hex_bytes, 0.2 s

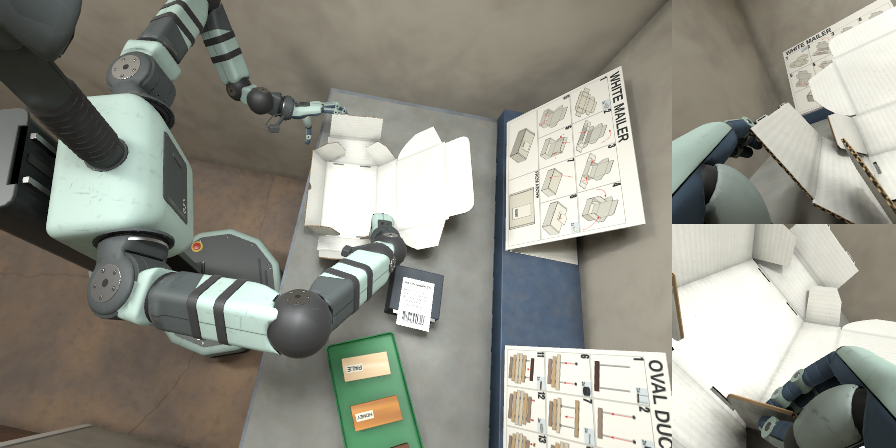R 143 871 330, 0 100 0, 13 0 99, 0, tips 13 32 102, 17 41 103, 4 46 105, -11 51 101. L 22 864 642, 60 73 -33, -80 50 -34, 81, tips 13 28 92, 18 -106 93, 3 -107 94, -10 -107 91. Base. Camera 1744, 5 92 38, 100 -5 0

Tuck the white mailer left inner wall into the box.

8828348307F975A7FDFFF7ED7A783E80181180E80080080080080380D90980A82A88E7E78770007FF7F180780080080080081280480181580D800800800
